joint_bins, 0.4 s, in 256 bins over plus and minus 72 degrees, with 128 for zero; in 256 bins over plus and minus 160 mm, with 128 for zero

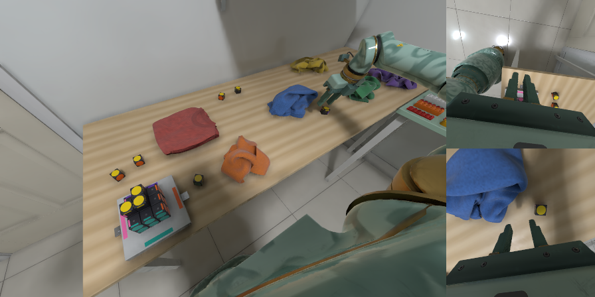R joints 86 92 -74 76 -114 87 -24, 452 -671 82, 21 -6 -98, -29 -96 -1, 36. L joints 91 75 -52 136 158 -140 21, 373 311 183, -1 0 -100, 100 -8 -1, 12. Torso joints 186. Base. Head -30 52. Camera 202 -38 450, 53 -31 -79, -50 -87 0

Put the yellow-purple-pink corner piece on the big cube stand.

125 121 128 106 128 122 140 83 128 128 128 128 128 128 128 28 128 128 128 128 128 128
